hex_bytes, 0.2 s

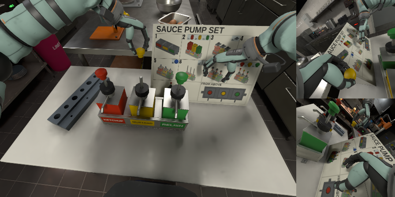R 237 311 329, -1 100 0, -82 0 58, 50, tips 12 8 104, 20 70 105, 5 70 105. L -33 239 395, 14 97 -20, -83 0 -56, 26, tips 13 -18 105, 19 -57 105, 5 -55 106. Base. Head 6 41. Camera 480, -2 80 60, 100 2 0

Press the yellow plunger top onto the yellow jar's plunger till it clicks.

800800800800800800613800800800800800800800800800A0D8FE78872F7FBB1ADDA800800800800800800800800800800800800800800
